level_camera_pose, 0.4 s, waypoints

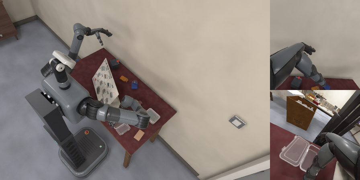R 1 1405 657, 9 99 -11, -80 1 -60, 96, tips 18 -23 117, 31 119 116, 6 120 117, -19 120 113. L -137 969 1169, 72 62 -31, -50 16 -85, 96, tips 17 13 122, 29 -106 123, 6 -107 125, -18 -107 121. Base. Camera 1476, 8 81 58, 100 -10 0
R500851414509599489420501440096t500500500i500500500m500500500r500500500 L466742542572562469450516415096t500500500i500500500m500500500r500500500 B500500500

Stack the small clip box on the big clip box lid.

R501861414509599489420501440096t500497499
